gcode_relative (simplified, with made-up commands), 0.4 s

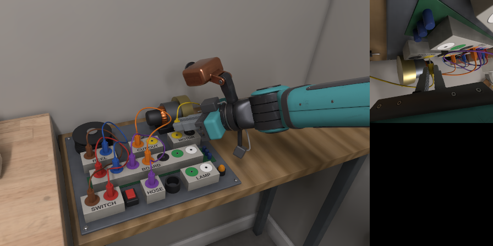R 607 296 63, 51 73 -46, -82 57 0, 13. Camera 52 408 461, 80 -18 -57, -18 -98 5

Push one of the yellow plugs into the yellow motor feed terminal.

G91 G1 X0.2 Y-0.2 Z-4.5 A0.0 B0.0 C0.0 S0.0
